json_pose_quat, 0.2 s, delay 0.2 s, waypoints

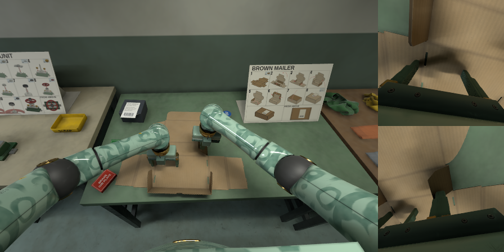R 505 -82 62, 6 8 -99, -7 -99 -9, 0. L 450 90 15, 0 0 -100, -7 -100 0, 99. Base. Camera 111 -3 672, 65 -3 -76, -4 -100 0
{"right": {"position": [0.505, -0.082, 0.062], "rotation": [0.043, -0.998, 0.036, -0.030], "gripper": 0.000}, "left": {"position": [0.450, 0.090, 0.015], "rotation": [0.000, -0.999, 0.035, 0.001], "gripper": 0.099}, "base": [0.000, 0.000, 0.000]}

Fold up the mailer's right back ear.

{"right": {"position": [0.507, -0.062, 0.022], "rotation": [0.044, -0.998, 0.036, -0.030]}, "left": {"position": [0.449, 0.090, 0.005], "rotation": [0.002, -0.999, 0.033, 0.003], "gripper": 0.100}}
